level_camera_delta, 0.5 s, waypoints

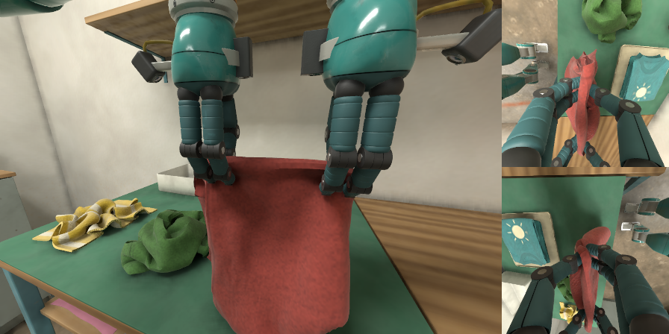R 94 56 173, 4 99 16, -23 16 -96, 0, tips 0 -8 144, 12 8 147, -12 9 147. L -36 55 206, 3 99 16, 23 -16 96, 3, tips 0 11 145, 12 -9 147, -12 -9 147. Base. Head 18 14. Camera 285, 0 24 97, 100 0 0

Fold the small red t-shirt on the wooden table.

R480488485493502502500t500524486i500477488m500480489 L482488487492502502497t500474485i500523488m500523487 B500500500
